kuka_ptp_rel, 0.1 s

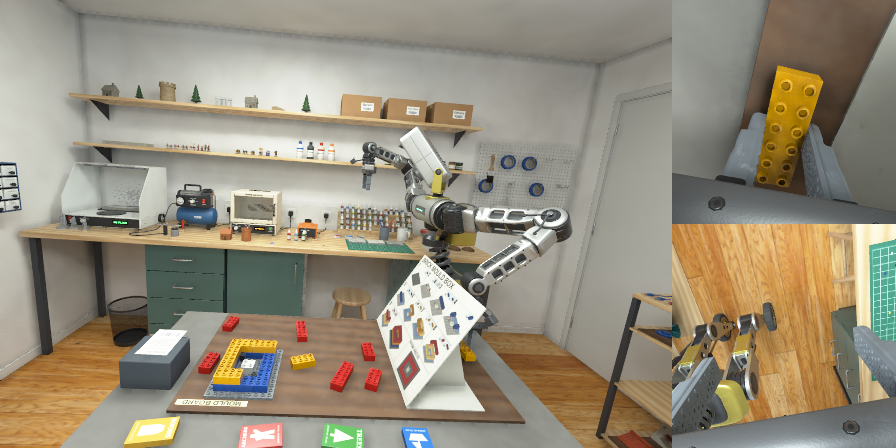R joints 9 126 20 105 -46 105 -156, 297 -358 1283, 0 0 -100, 0 -100 0, 110. L joints 75 131 -124 129 -114 50 96, 86 461 856, 0 0 -100, 100 3 0, 30. Torso joints 468. Base. Camera 584 1298 1379, -8 -98 -18, -99 7 7

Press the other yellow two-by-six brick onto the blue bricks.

R: PTP_REL {A1 -0.14, A2 0.00, A3 -0.01, A4 0.19, A5 -0.05, A6 -0.22, A7 0.11}
L: PTP_REL {A1 -2.20, A2 1.55, A3 5.22, A4 -0.17, A5 5.97, A6 2.42, A7 -5.12}
L: GRIP(0.0)
SET_torso({t1 1.3})
